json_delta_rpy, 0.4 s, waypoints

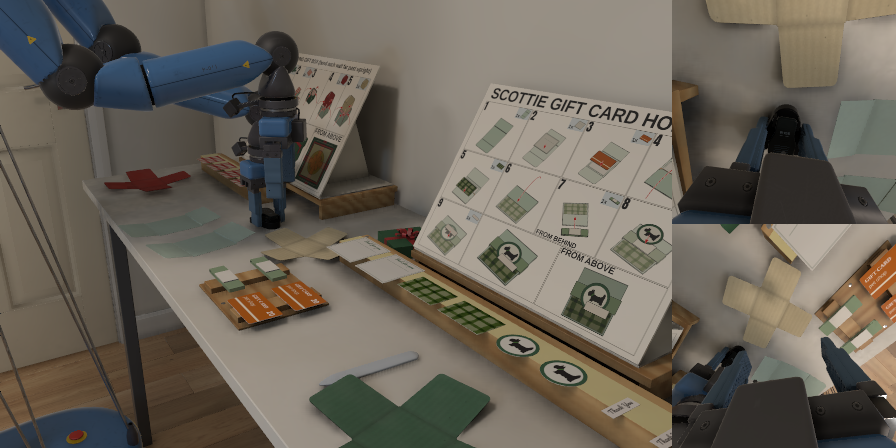R 596 -113 134, 0 0 -100, -28 -96 0, 94. L 574 33 17, 0 0 -100, -91 -42 0, 42. Base. Camera 536 -1185 452, 14 93 -35, 99 -15 -1

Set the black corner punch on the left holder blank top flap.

{"right": {"position": {"x": -6.7, "y": 3.4, "z": -2.0}, "rotation": {"roll": 0.2, "pitch": -0.5, "yaw": 1.2}}, "left": {"position": {"x": -19.3, "y": 22.5, "z": 43.2}, "rotation": {"roll": 0.0, "pitch": -0.1, "yaw": 19.0}, "grip": 0.37}, "base": {"forward": 0.1, "left": -0.2, "turn_left": 0.0}}
